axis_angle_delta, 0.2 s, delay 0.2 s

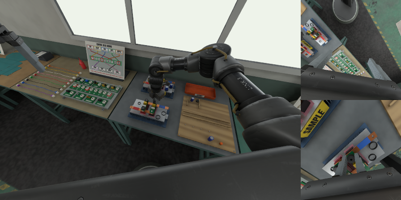R 558 -107 948, 0 0 -100, -82 -57 0, 23. L 400 321 1361, 0 0 -100, -22 98 0, 110. Base. Camera 124 -10 1532, 61 -8 -79, -14 -99 0

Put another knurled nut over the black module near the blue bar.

right position: 0.1 0.2 0.0; rotation: 0.00 0.00 1.00 15.9; gripper: 3.8
left position: 0.0 0.0 0.0
base: 0.0 0.0 0.0
